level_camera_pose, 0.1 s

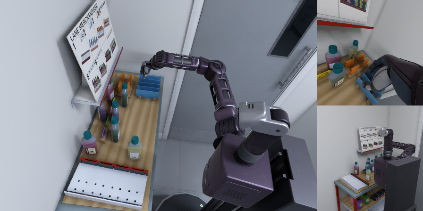R -4 708 880, -25 97 -9, -30 1 95, 23, tips 13 21 104, 18 58 105, 3 57 105, -10 58 102, -24 59 91. Base. Camera 954, 9 73 68, 99 -12 0
R499677470475597491470501595023t500500500i500500500m500500500r500500500l500500500 B500500500

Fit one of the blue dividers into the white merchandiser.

R502685476474597496484500599023m500499500
